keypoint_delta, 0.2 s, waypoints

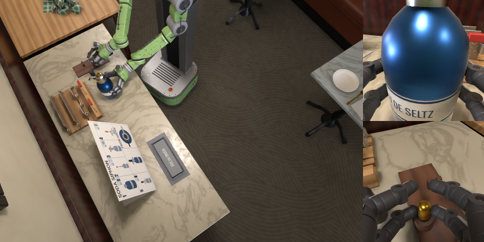R -567 1305 878, -84 50 -20, -23 1 97, 12, tips 18 -14 146, 18 14 146, -18 16 147, -18 -15 147. L -443 1293 682, -72 17 -67, -68 0 73, 82, tips 18 50 147, 18 -49 147, -18 -49 147, -18 50 147. Base. Camera 2180, 0 94 34, 100 0 0

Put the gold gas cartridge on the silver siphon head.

R500500500497500512503500489t500513494i500482491m500480491r500521490 L500500500511499489490499511t500480499i498535494m498535494r498462494 B500500500
